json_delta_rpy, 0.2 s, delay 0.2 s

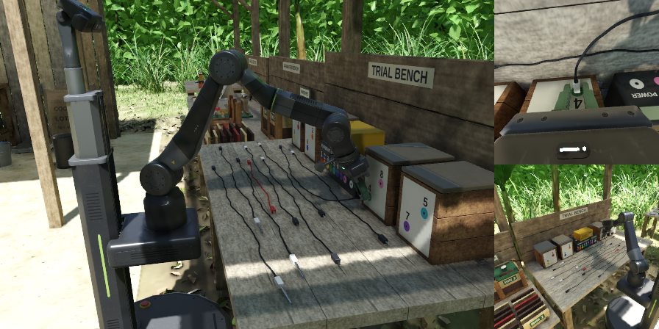R 666 -264 60, 42 1 -91, -1 100 0, 23. Base. Camera 152 -1291 512, 15 94 -30, 99 -17 -3

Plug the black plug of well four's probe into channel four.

{"arm": {"position": {"x": -14.4, "y": 0.8, "z": 18.3}}}
